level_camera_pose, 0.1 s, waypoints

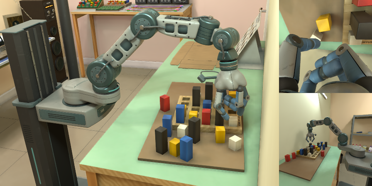R 290 562 994, 9 98 -19, 90 0 43, 38, tips 0 -28 157, -16 0 128, 0 29 158, 22 0 96. Base. Camera 1536, -3 42 91, 100 7 0
R573641498509598481590500543038t500500500i500500500m500500500r500500500 B500500500

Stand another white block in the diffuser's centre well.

R572650487514597478583500555038t500499500i496500496m500500499r501500502
